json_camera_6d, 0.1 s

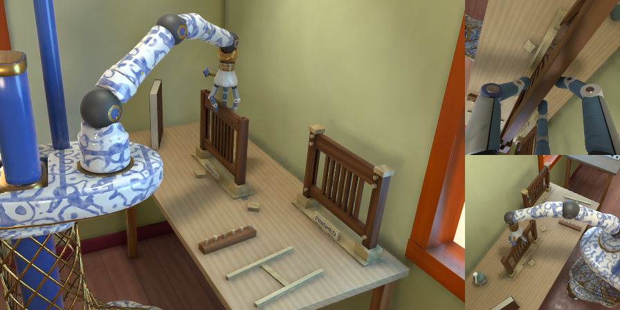R -33 -183 1857, -8 90 44, 88 -14 45, 46, tips 0 -31 147, 27 16 147, -26 16 147. Base. Camera 1635, 4 -90 -44
{"arm": {"position": [-0.033, -0.183, 1.857], "rotation": [-0.467, -0.421, 0.778, 0.880, -0.139, 0.453], "gripper": 0.046, "thumb": [0.000, -0.031, 0.147], "index": [0.027, 0.016, 0.147], "middle": [-0.026, 0.016, 0.147]}, "base": [0.000, 0.000, 0.000]}

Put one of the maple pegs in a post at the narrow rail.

{"arm": {"position": [-0.032, -0.196, 1.849], "rotation": [-0.467, -0.421, 0.778, 0.880, -0.138, 0.453], "gripper": 0.046, "thumb": [0.000, -0.031, 0.147], "index": [0.027, 0.016, 0.147], "middle": [-0.027, 0.016, 0.147]}, "base": [0.000, 0.000, 0.000]}
